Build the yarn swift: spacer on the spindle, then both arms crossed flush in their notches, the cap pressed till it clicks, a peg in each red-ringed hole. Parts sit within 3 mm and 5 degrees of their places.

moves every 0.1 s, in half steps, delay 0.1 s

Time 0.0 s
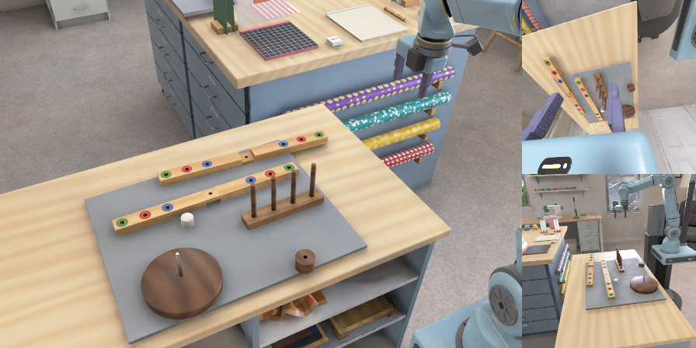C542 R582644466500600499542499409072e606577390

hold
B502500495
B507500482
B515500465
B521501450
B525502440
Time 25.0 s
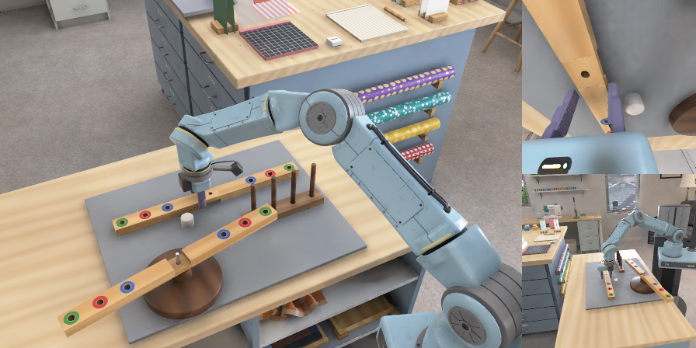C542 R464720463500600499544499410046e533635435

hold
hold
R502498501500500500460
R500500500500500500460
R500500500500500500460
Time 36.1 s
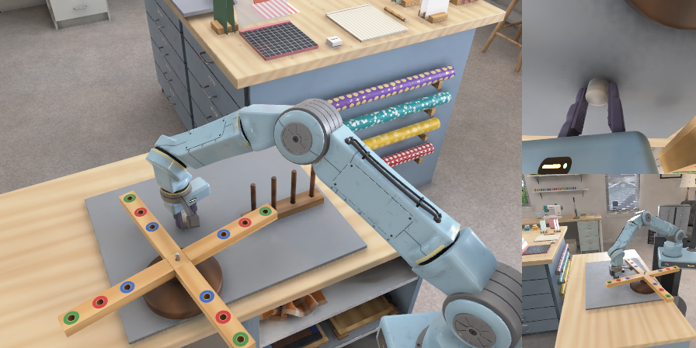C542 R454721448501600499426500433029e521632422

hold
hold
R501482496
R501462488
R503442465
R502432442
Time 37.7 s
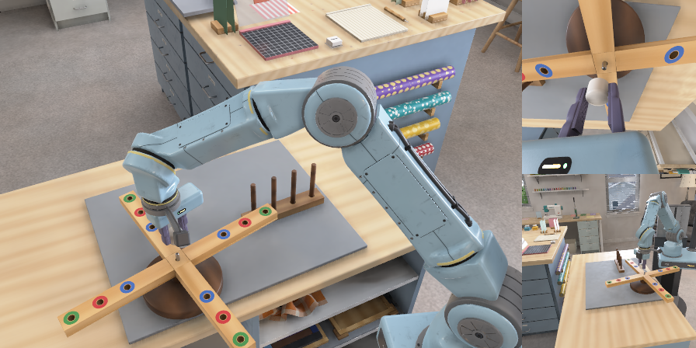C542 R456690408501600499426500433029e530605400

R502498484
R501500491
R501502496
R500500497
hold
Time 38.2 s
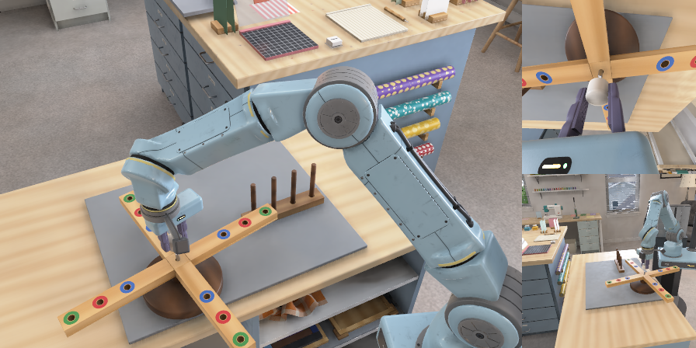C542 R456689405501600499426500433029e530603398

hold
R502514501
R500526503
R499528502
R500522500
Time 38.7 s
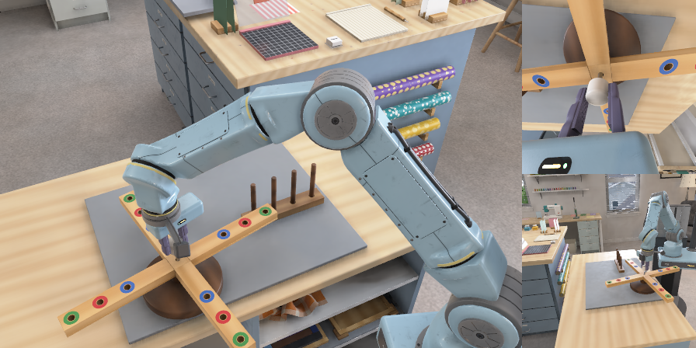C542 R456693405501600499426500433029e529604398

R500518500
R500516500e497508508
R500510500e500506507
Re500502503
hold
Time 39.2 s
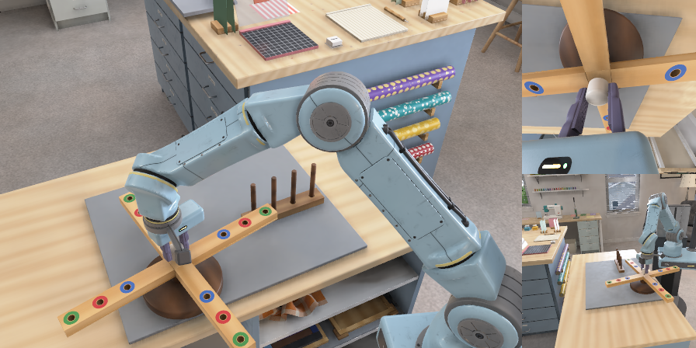C542 R456697405501600499426500433029e528606399

hold
R500508500502500501500
R500514500
R500518500502500501500
R500516500
R500520500
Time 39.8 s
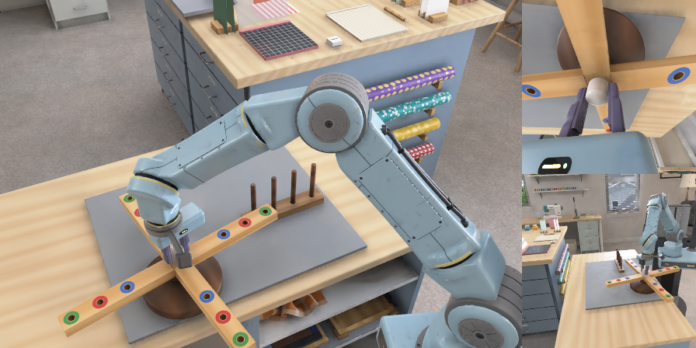C542 R456699405500600500426500433029e527607399

R500524500
R500524500
hold
hold
hold
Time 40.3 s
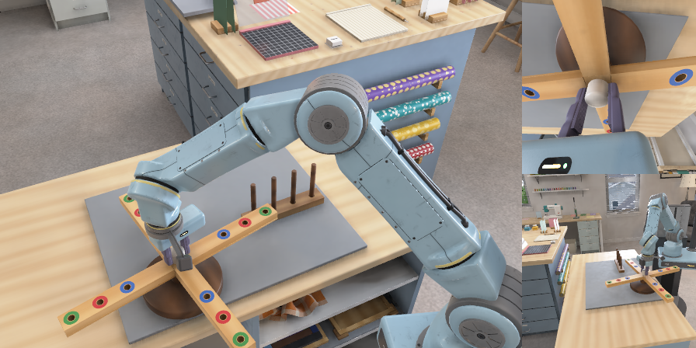C542 R456700405500600501425501433029e527607399

R500512500
R500506500
R500500500
R500494500
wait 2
R500496500500500500512
R500500500
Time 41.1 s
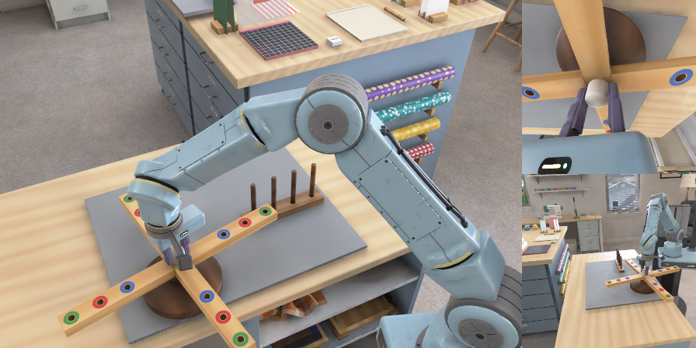C542 R456700405500600501426500433029e527607399

hold
hold
hold
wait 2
R498486499500500500504
R498468499
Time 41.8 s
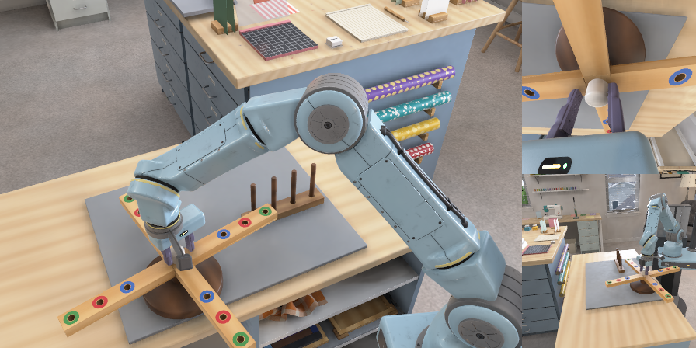C542 R456700405500600501425500433041e527607399

R515450510
R535444530500500500496
R555448550500498500500
R570458557e564464521
R575474564498498499500
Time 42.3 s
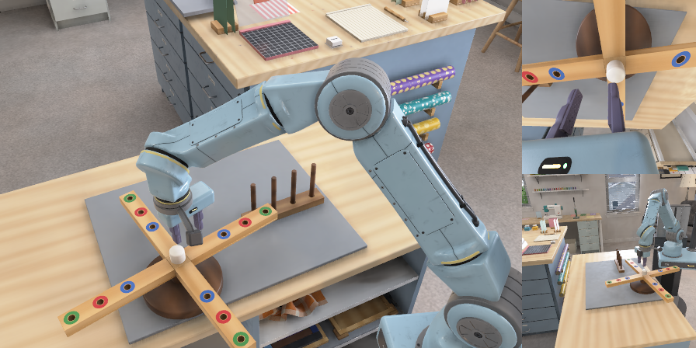C542 R465687413499600501426500433041e539598400

R579488569
R579498569501498498500
R581500568501498498500
R580500570500498500500
R579500569500498500497
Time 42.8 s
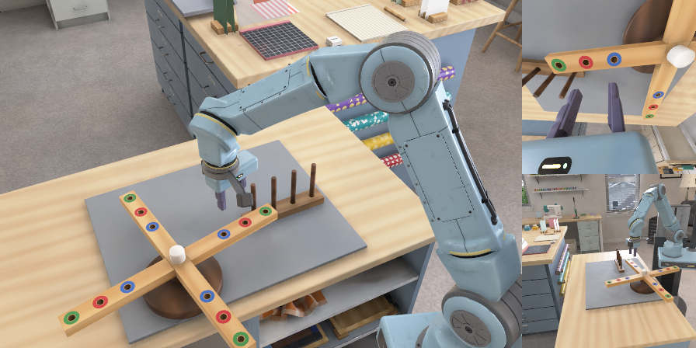C542 R487684431500600500427500432041e554592405

R580500570500498500497
R581502568e548492522
R580502570
R579502569501498498500
R578508566
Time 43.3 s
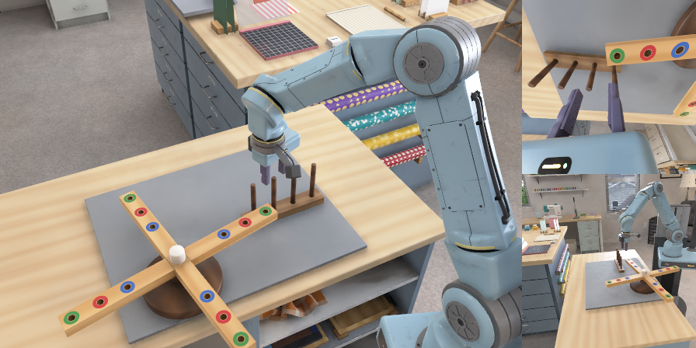C542 R508684450499600500428500431038e567590410

R578516566498498499500
R567520558
R552520547
R538516532
R528514523501498498500
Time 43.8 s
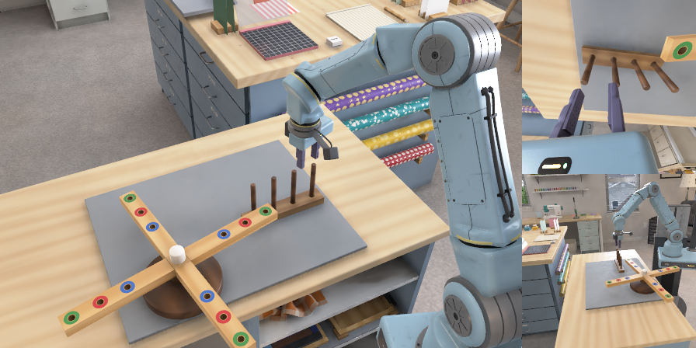C542 R525688464500600499429499430038e573591416

R517510514
R509506509
hold
hold
hold
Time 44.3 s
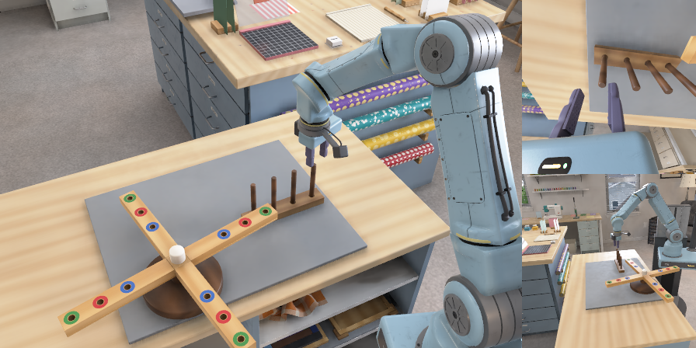C542 R529690468501600500430500429038e574592418

R500516500500500503492
R500534500500502503487
R500542503e498516523
R500542503500500500490
R505540503
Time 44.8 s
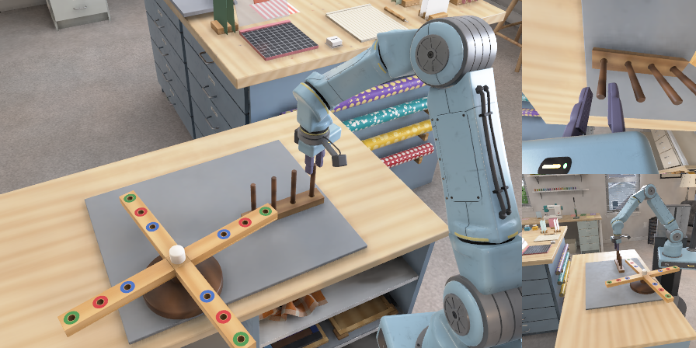C542 R530698468499600500429499429022e573595422

R503532502
R502518501
hold
hold
R500500500500500500479
hold
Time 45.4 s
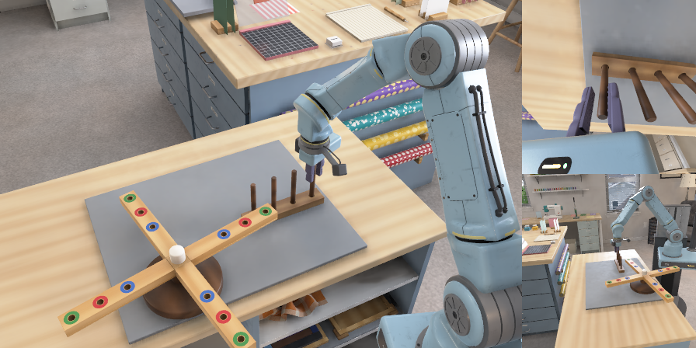C542 R530703468499600500429499429022e572597424

hold
hold
hold
hold
hold
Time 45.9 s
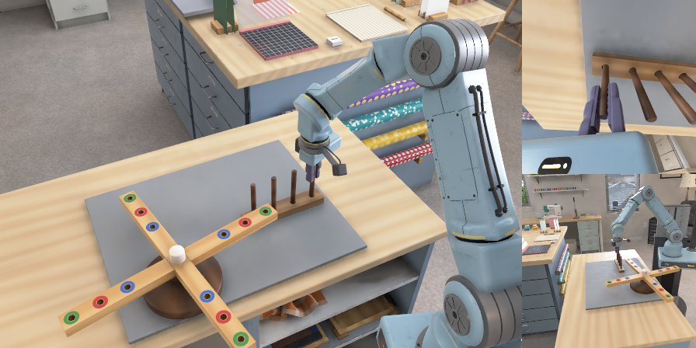C542 R530703468500600500429500429011e572597424

hold
R500482500
R497462498
R492444484
R483434468500498500500
R478422452500496500500
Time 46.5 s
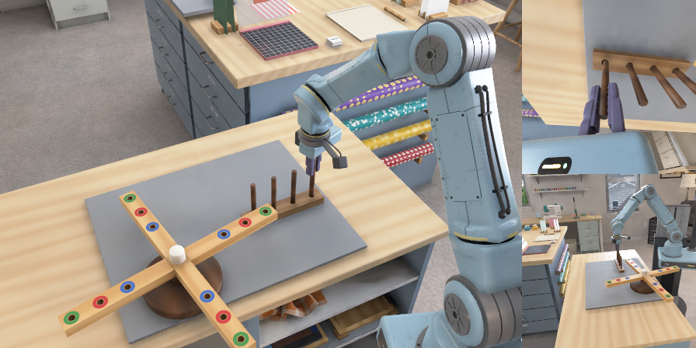C542 R529694466500600500429500429011e574592417

R471420437500494500500
R463430422500494500500
R457450412498494499500
R453472405498496499500e495480452
R451490401500496500500e492486460
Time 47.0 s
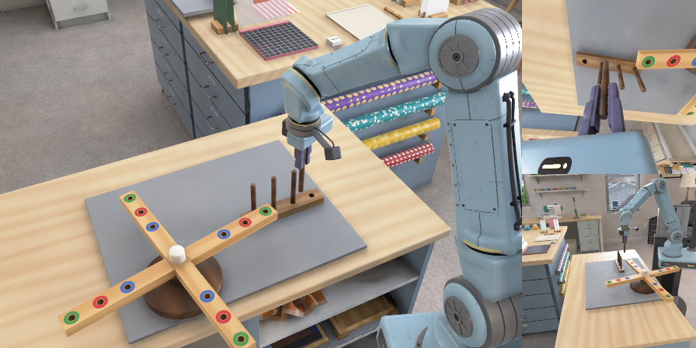C542 R521677449500600500433500426011e574584402

R452498399500496500500
R449500397499494502500
R449500397499494502500
R450500398
R450500398500496500500
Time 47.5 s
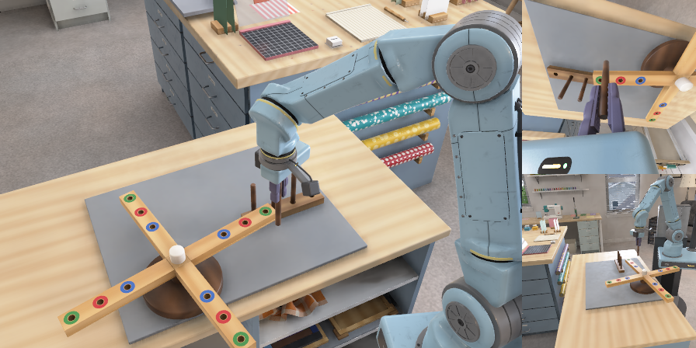C542 R507676422499600500436500423011e570581392

R450500398498494499500
R451502401498494499500
R451504403500496500500
R459508414499496502500e469508495
R464508427
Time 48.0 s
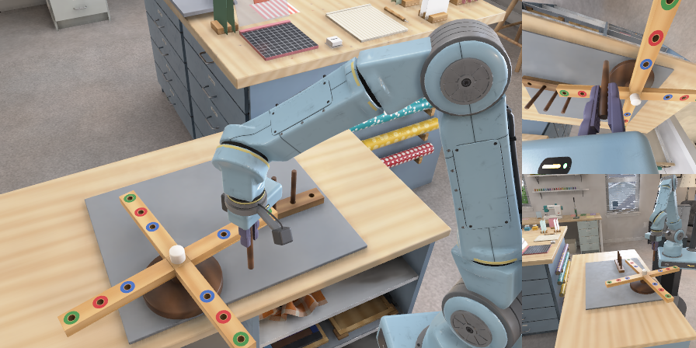C542 R494676394500600500439500421011e563582386

R472508443499498502500
R478508452500498500500
R484506467500498500500
R486504478
R492502484
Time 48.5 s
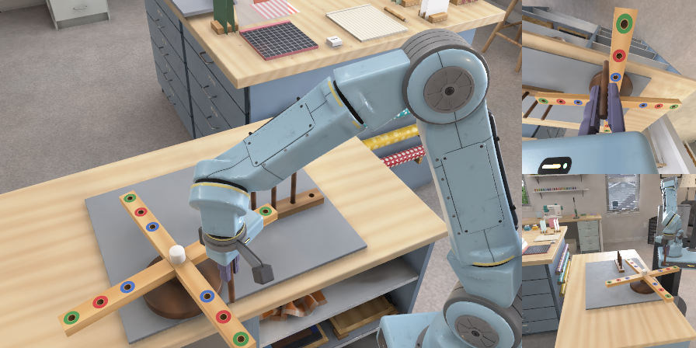C542 R486678378500600500441500419011e555584384

R496502492
hold
R500500500
hold
hold
R494502491
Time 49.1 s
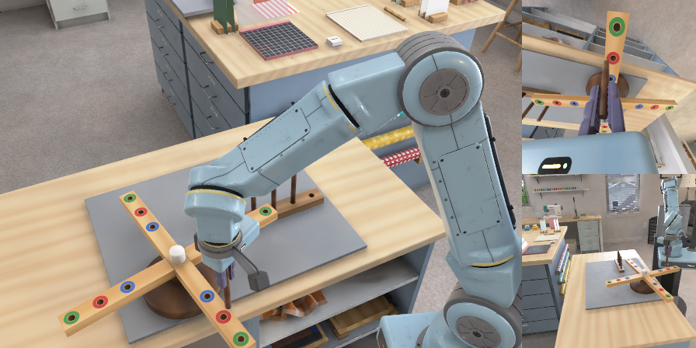C542 R485679377500600500441500419011e555584384

R489504485
R489506485
R493508490
R496512495
R498514499
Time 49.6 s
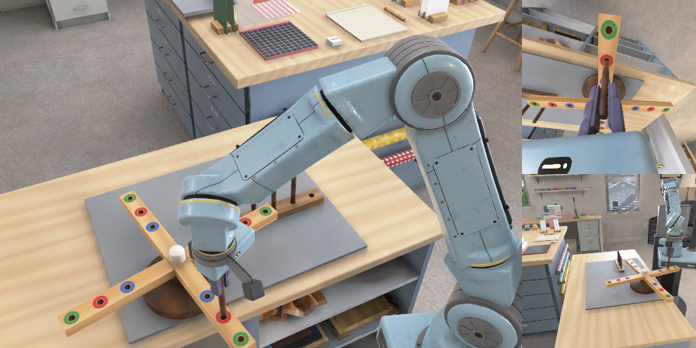C542 R483680374500600500441500419011e552585384

R500516500
R500516500
R500512500
hold
hold
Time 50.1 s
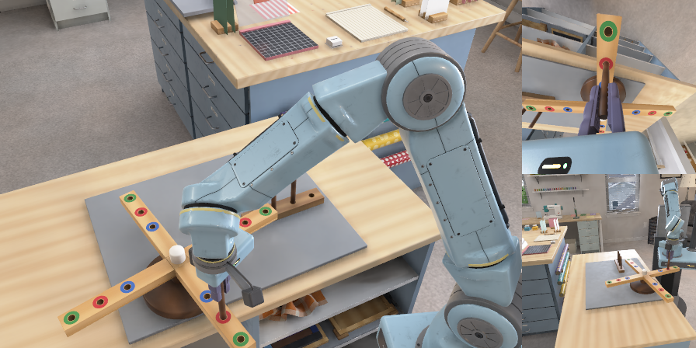C542 R483684374500600500441500419011e550586385

hold
R500508500
R502514501500498500512
R502512501
R500504500
hold
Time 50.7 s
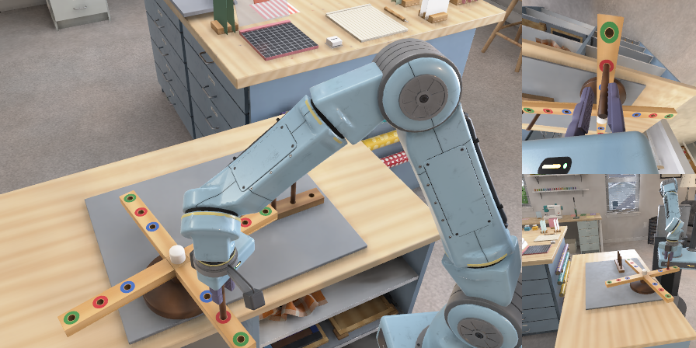C542 R483686374500600500442500419023e549587385

hold
hold
R500484497500500500505
R496462495500500500506
R498436496
R504420505
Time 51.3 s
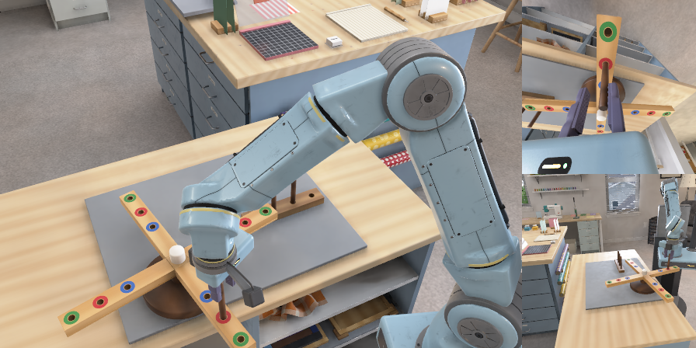C542 R483682373500600500442500419029e551586384

R514418532
R524432559500498500500
R532464582501494498500e543488511
R537488593501494498503
R539500600500494500500
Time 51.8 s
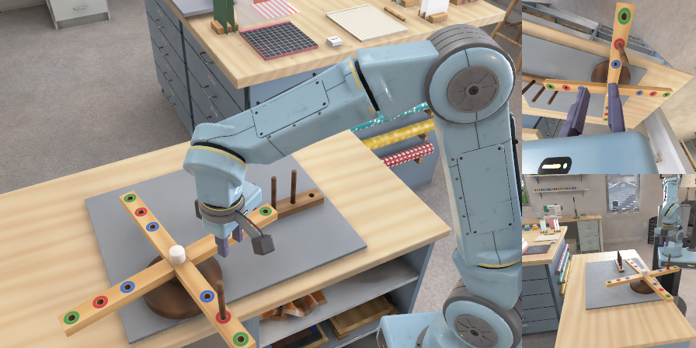C542 R488664387500600500444500417029e564581383

R541500601500494500500
R539500600500494500500
R540502602500494500500
R539506600500494500500
R540512598501494498500
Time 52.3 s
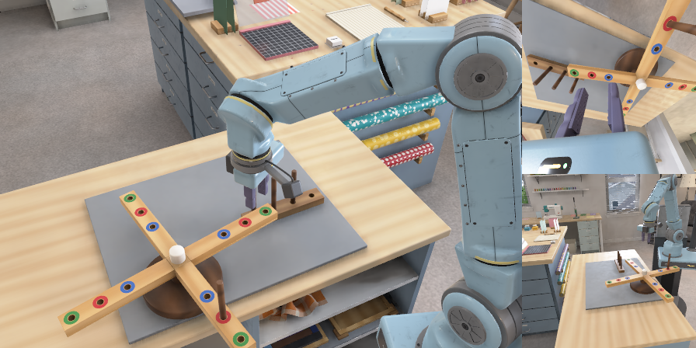C542 R499664414499600500449499414032e570580389

R539522597501494498500e507512545
R538532594500494500503
R535542592500494500500
R533550588500494500500
R532558582500494500500
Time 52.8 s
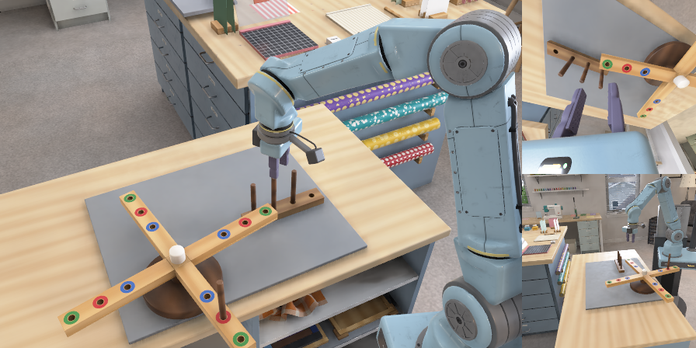C542 R509671438500600499453499412035e571584399

R533562578500494500500
R527556569
R522548558500496500500
R515534540
R512524528
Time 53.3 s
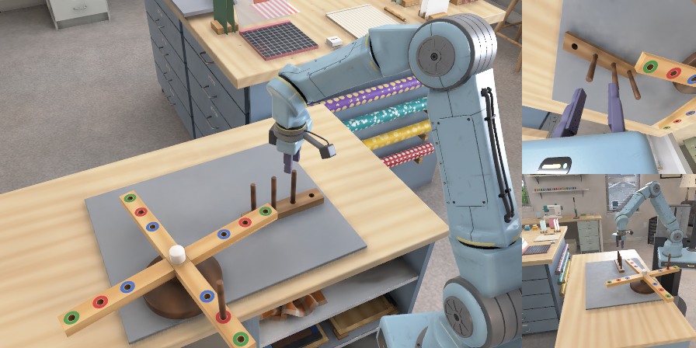C542 R517687458500600498458498409035e570592416

R507514517
R505506511501498498500
R502502504
R500502500500500500500
hold
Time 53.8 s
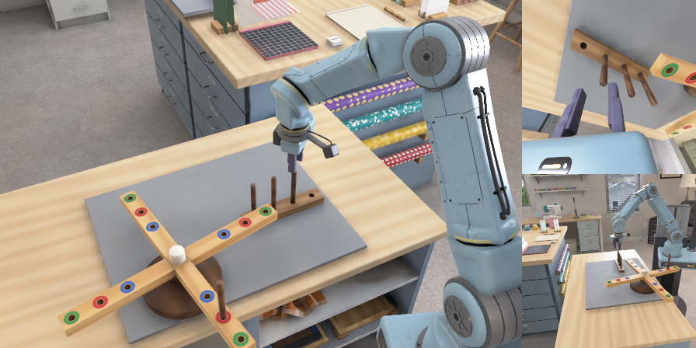C542 R519690462501600499459499409035e570593418

hold
R498516499502500501495e502506511
R498534499502500501490
R502544501
R502544501500500500496
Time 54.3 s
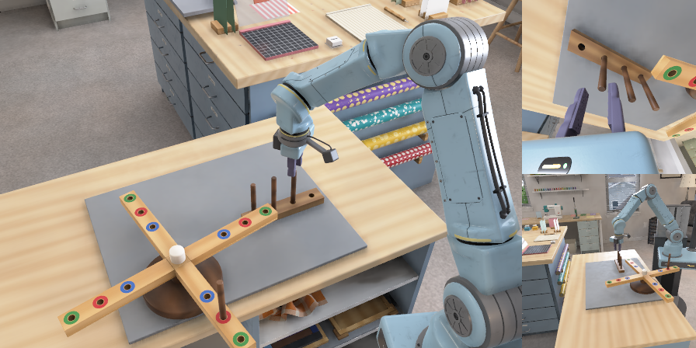C542 R518694462500600499459499409026e570595420

R500540503
R499532504
R502518501
hold
hold
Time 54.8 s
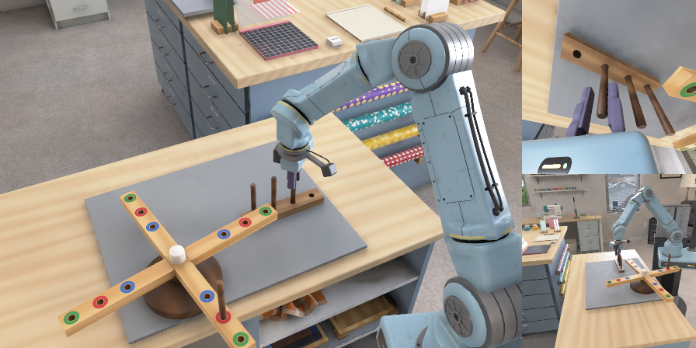C542 R519703462500600499459499409022e567598424

R500500500500500500478
hold
hold
hold
hold
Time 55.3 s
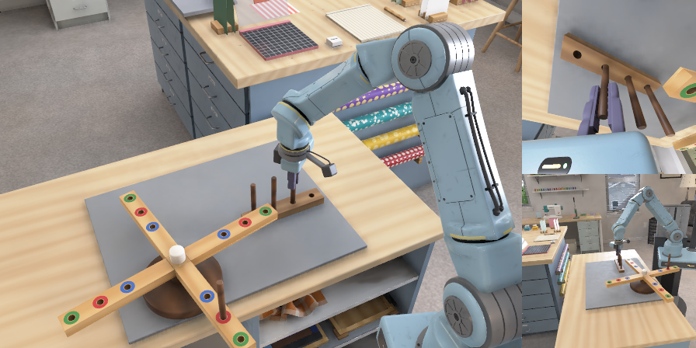C542 R519703462500600499459499409011e567598424

hold
hold
hold
R500482500
R500464497
R498452479500498500500
